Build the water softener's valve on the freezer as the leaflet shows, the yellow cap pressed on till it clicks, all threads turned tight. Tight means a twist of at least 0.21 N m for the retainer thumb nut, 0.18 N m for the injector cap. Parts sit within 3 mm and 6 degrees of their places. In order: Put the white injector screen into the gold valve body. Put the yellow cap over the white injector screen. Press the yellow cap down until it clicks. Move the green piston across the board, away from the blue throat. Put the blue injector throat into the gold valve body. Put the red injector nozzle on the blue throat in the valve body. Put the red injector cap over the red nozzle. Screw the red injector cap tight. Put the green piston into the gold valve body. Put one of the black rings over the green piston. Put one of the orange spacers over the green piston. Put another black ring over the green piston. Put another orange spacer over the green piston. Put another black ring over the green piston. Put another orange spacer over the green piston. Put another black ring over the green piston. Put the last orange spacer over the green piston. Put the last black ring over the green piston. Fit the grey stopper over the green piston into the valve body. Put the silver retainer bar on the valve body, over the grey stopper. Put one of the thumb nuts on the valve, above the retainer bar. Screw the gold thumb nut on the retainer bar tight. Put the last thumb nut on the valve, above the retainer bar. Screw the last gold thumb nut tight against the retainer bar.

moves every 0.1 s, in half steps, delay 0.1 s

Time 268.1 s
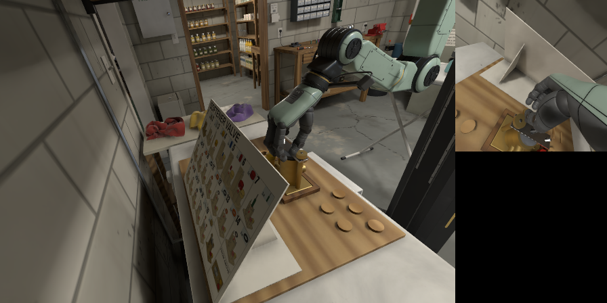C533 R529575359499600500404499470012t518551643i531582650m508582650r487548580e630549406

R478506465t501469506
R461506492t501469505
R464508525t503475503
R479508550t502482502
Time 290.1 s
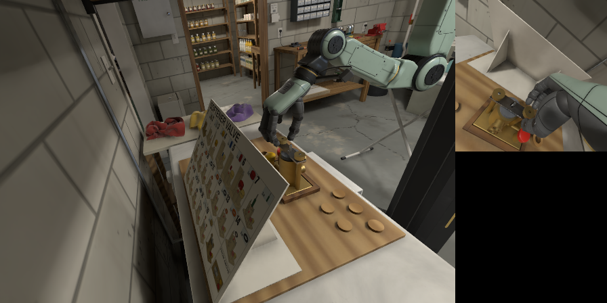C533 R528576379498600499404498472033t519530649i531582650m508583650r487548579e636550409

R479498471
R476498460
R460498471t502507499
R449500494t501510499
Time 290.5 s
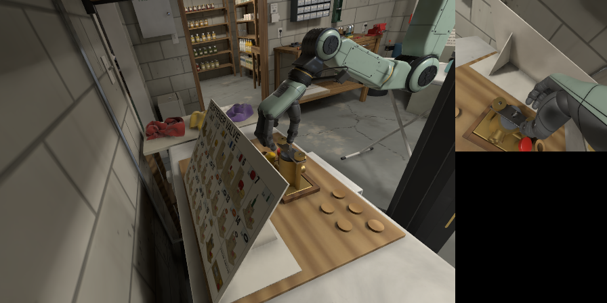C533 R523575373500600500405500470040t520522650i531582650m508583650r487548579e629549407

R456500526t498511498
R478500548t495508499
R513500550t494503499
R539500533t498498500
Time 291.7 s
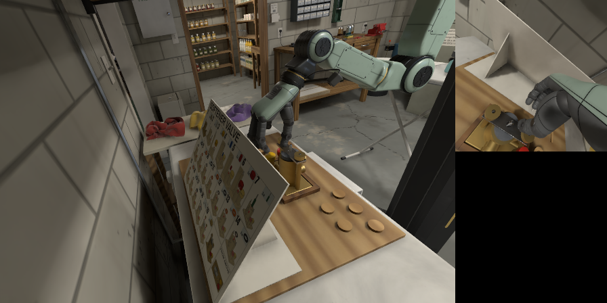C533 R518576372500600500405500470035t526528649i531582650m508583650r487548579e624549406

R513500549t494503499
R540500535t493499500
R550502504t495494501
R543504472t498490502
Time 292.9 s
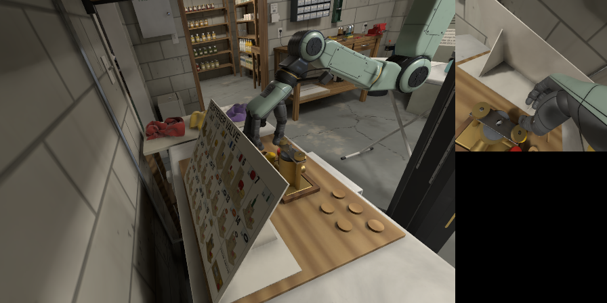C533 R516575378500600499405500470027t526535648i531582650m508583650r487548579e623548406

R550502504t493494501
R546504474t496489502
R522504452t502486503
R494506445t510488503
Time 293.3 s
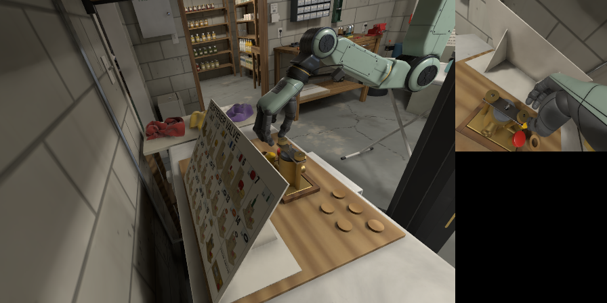C533 R525575379499600500405499470029t508534647i531582650m508583650r487548579e630549408

R465506459t515497502
R445504487t513507500
R453502523t506512499
R476500548t499512498
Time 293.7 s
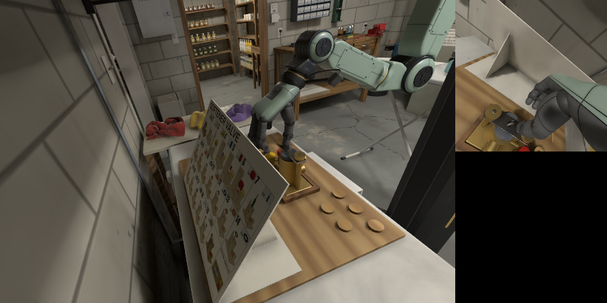C533 R518576372500600500405500470041t527522650i531582650m508583650r487548579e624549406

R509498552t495508499
R538500538t492501500
R551502506t492494502
R548502473t494487503
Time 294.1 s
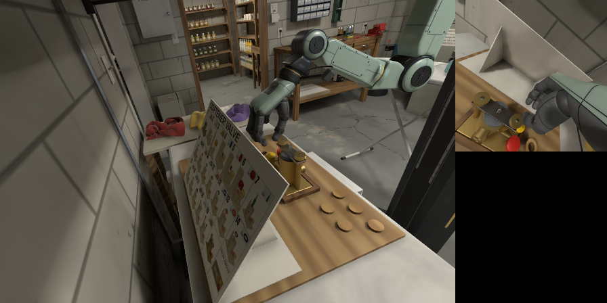C533 R520575381499600499405499470019t521544645i531582650m508583650r487548579e626549407

R525506451t500483504
R498508444t507481504
R467514459t512487504
R449516486t516495502
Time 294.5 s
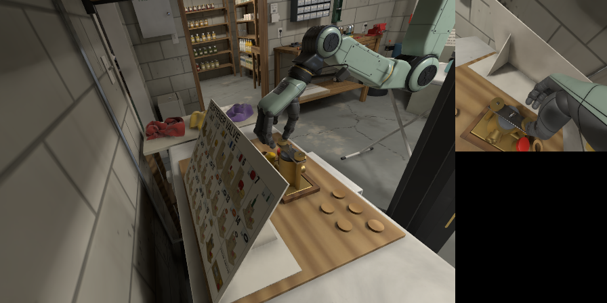C533 R523574373499600501405500470040t507523648i531582650m508583650r487548579e628549407

R455514518t519506502
R475514543t519518501
R507514544497500503500t512526499
R532516531t503529498
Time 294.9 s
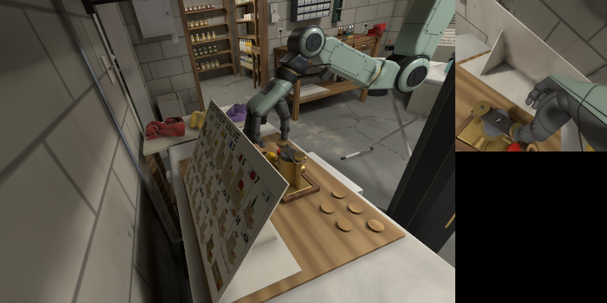C533 R517574378502600500405502469053t529510650i531582650m508583650r487548579e621548406

R542516505t497526497
R538516476t494519497
R514516455t496511498
R486514448t499506499
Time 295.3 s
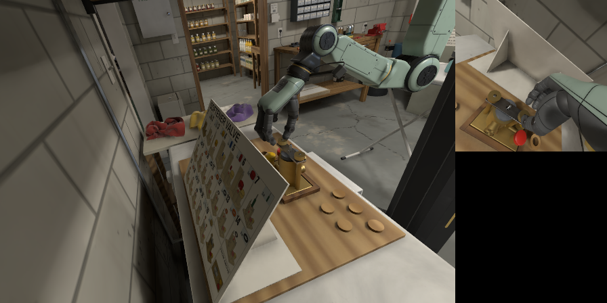C533 R525574378501600500405501469026t521536647i531582650m508583650r487548579e629549407

R458514459t505506499
R444516484
R450516513t511520498
R466516537t511531496
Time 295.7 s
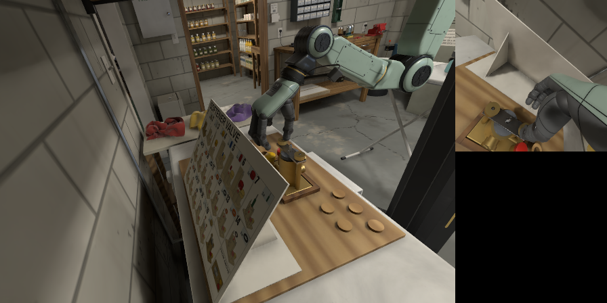C533 R519574374502600501405502469051t517512650i531582650m508583650r487548579e623548405

R498516543t506537495
R524516532t501539493
R535516505t497536493
R531516479t495528493
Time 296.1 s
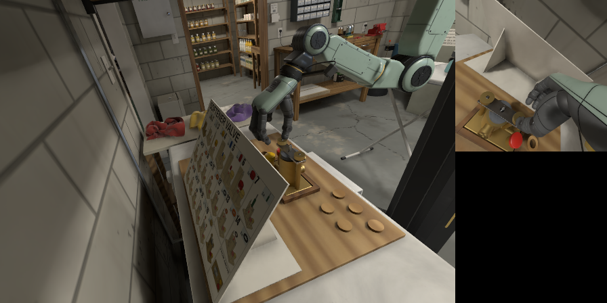C533 R523574380502600500405502469032t531531648i531582650m508583650r487548579e625549407

R508516457t493520494
R481514445t497514496
R453514457t503513497
R438514481t511517497
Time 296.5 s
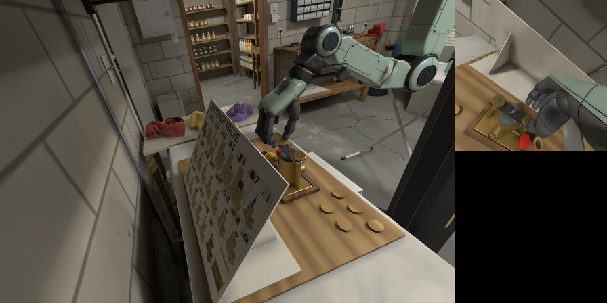C533 R524574374501600500405501470033t509530648i531582650m508583650r487548579e628549407

R446516510t515524496
R463520534t515530494
R493520542t511535492
R520520533t503538491
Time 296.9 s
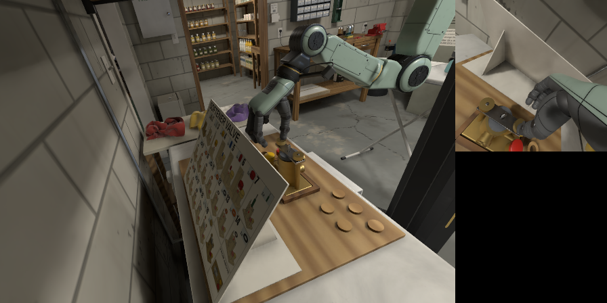C533 R519574378503600501405503469044t526519650i531582650m508583650r487548579e621548406

R531518504t497537490
R530516483
R515514482t494522493
Rt498515495
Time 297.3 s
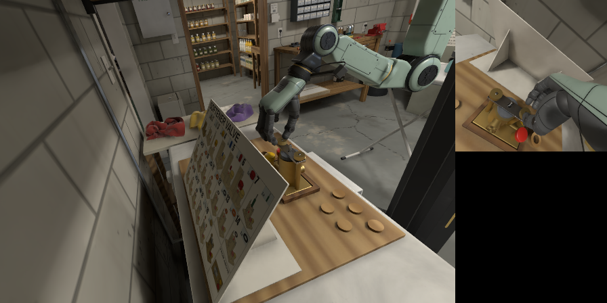C533 R527575379501600500405501469020t522543645i531582650m508583650r487548579e630549408

Rt499511497
Rt500508498
R494512496t501506499
R502512499499500504500t501503500
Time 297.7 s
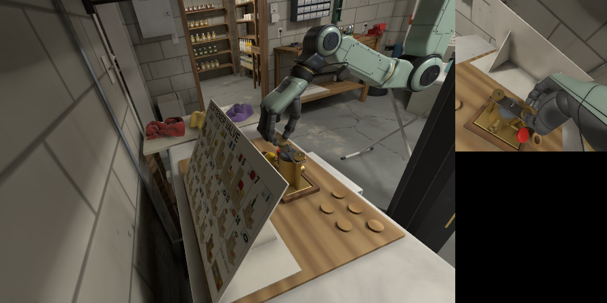C533 R527574378501600500405500469020t519543645i531582650m508583650r487548579e631549408

R510512503498494507500t502501501
R507512502498470505500t502497502
R502512499500448500500t501492503
R498512501500438500500t501488503
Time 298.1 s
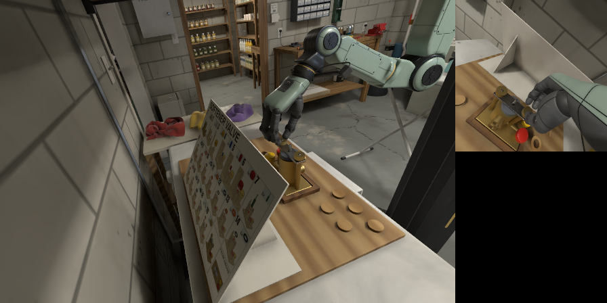C533 R528574379497600499411497455016t519547645i531582650m508583650r487548579e634550409

R496512501500432500500t501484504
R499512503499448498500t501482504
R501512502499476498500t501480504
Rt499478504
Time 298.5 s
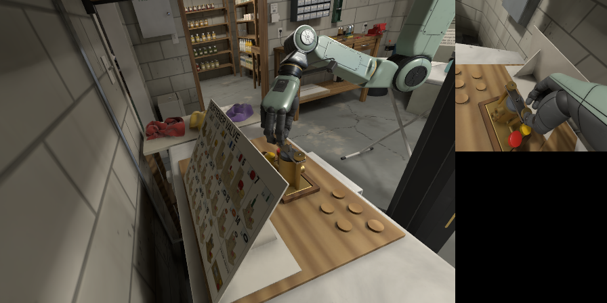C533 R527574379498600498436497423020t521543646i531582650m508583650r487548579e625549409

Rt499476504
Rt499488501
Rt499503499
Rt499510499i500499500m500498500
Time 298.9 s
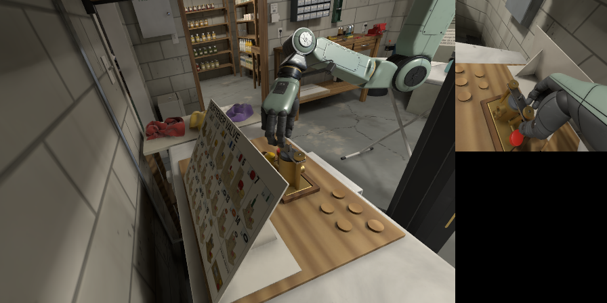C533 R528576379498600498437497423042t520521650i531582650m508583650r487548579e625549409

R500502500t500510499i500496500m500495500
R500504500
Rt500505500i500496500m500495500
Ri500496500m500495500
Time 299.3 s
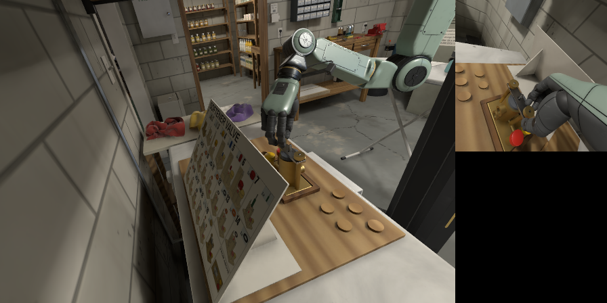C533 R528576379498600498437497423027t520532648i531578650m508578650r487548579e625549409

Rt500503500i500496500m500495500
Rt500504500i499500500m500500499
Rt500505500m500501499
R503500501
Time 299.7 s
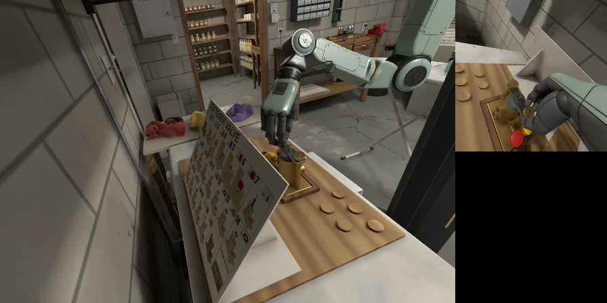C533 R528576379498600498437497423021t520536649i531576650m508576650r487548579e625549409

Rt500507498i500495499m500495499
Rt502519493i499487496m500487495r500501497
Rt504531487i498481494m499481492r500500496
R500500500500504500500t504534486i497482494m499481492
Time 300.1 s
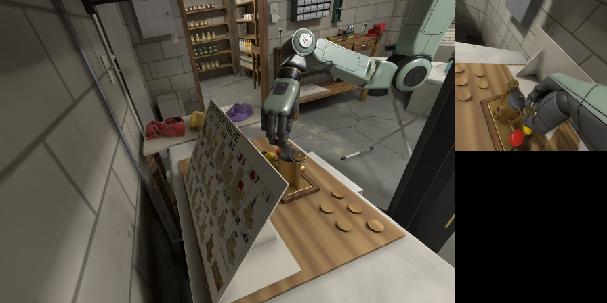C533 R528576379498600498437497423017t520539648i531575649m508575649r487549578e625549409

R502498499500520500500t504534486i497482494r500500497
R502498499500536500500r500500497
R502498499500542500500r500500497
R502500499500542500500r500501497
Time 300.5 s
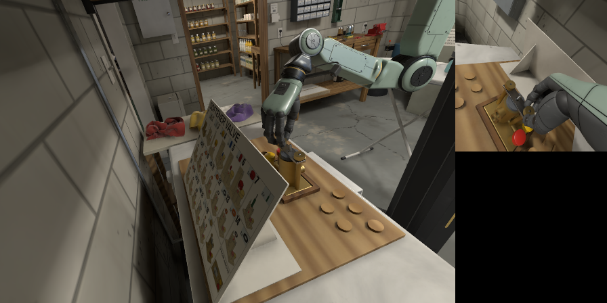C533 R528576379498600498423497436015t519539648i532573650m507574649r487549574e628549409

R502500499501542502500r500501497
R502500499501542502500
R500500500500542500500r500501497
R500500500500542500500
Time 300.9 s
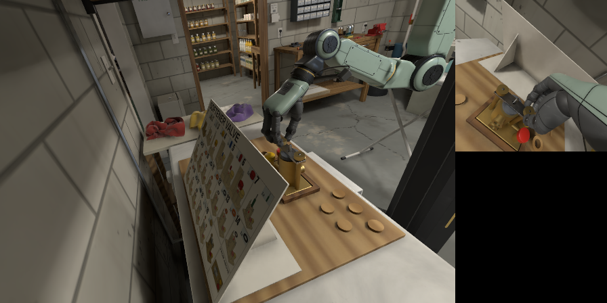C533 R528576379497600498407497464015t519539648i532573650m507574649r487550570e635550409

R500500500502542499500
R500498500502542499500r500501498
R500498500500542500500
R500500500500542500500
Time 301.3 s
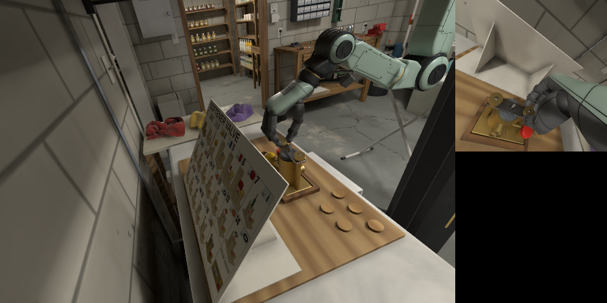C533 R528576379498600500400498496015t519539648i532574650m507574649r487551568e637550409

R500500500500542500500
R500498500500538500500
R500498500500522500500
hold
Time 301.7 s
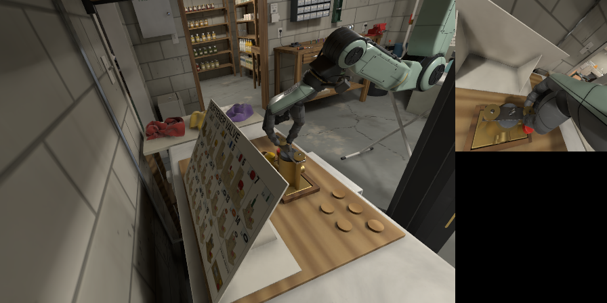C533 R528576378497600500403497525015t519539648i532573650m507574649r487551567e634550408

hold
hold
hold
Rt504524491i497487496m500488495
Rt501507498i499496499m500496499
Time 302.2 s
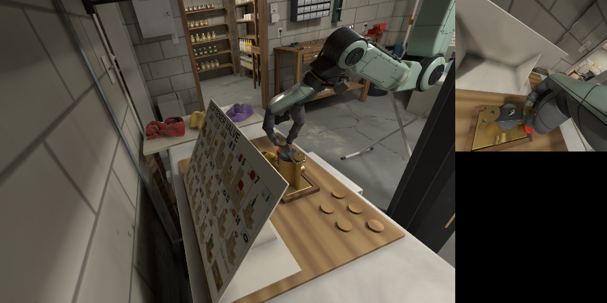C533 R528576378497600500403497526015t519539648i532573650m507574649r487551567e634550407

Rt500499500i500501500m500501500
R502498499
R502498499i500501500
Rt500500499m500500499
Rt500497499i500503499m500503499
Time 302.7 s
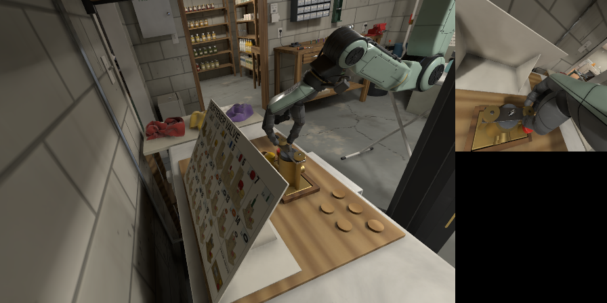C533 R528576378497600500403497526020t520537648i532576650m507576650r487551567e634550407

Rt500492500i499507499m500507499r500499504
Ri499508500m500508500r500497507
Rt500496501i499504501m501504501r500498509
R500500500500496500500r500498507
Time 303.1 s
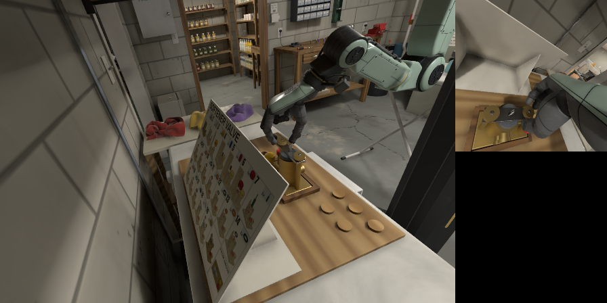C533 R528576378497600500403497526034t519530648i531583650m508583649r487549572e634550407

R501500502500474500500m500499500r500500505
R501500502500450500500i500499500m500499500r500500503
R501500504500440500500r500500502
R499500503500440500500
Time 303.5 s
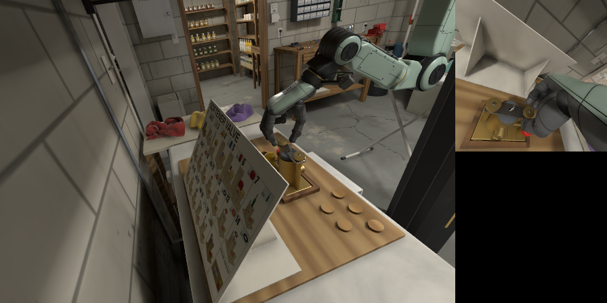C533 R528576378498600500400498500033t519530649i531583650m508583650r487548579e636550408

R498500501500440500500r500500501
R498500501498440501500
R499500503498440501500
R499500503500438500500
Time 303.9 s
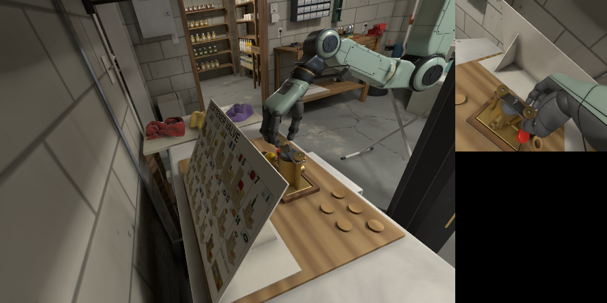C533 R528576379498600499411497455033t519530649i531582650m508583650r487548580e635550409

R499500503500434500500
R499500503500448500500t500503500i500495500m500496500
Rt500505500i500494500m500495500
R502502499499496498500i500494500m500495500
